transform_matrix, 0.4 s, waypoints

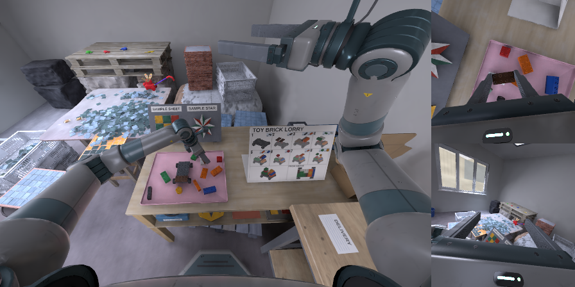R 552 -61 630, 64 76 -7, 77 -63 9, 128. L 623 61 74, 17 -30 -94, -88 -48 0, 63. Head 0 47. Camera 136 0 711, 68 0 -74, 0 -100 0
right matrix: -0.020 0.768 0.640 0.552 0.110 -0.635 0.765 -0.061 0.994 0.085 -0.072 0.630; gripper: 0.128
left matrix: 0.451 -0.876 0.172 0.623 -0.822 -0.483 -0.302 0.061 0.348 -0.005 -0.938 0.074; gripper: 0.063
head: 0.001 0.822

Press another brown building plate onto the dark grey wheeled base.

right matrix: -0.020 0.767 0.641 0.553 0.110 -0.636 0.764 -0.062 0.994 0.086 -0.072 0.629
left matrix: 0.854 -0.416 0.314 0.592 -0.390 -0.910 -0.143 0.120 0.345 0.000 -0.939 0.093; gripper: 0.053
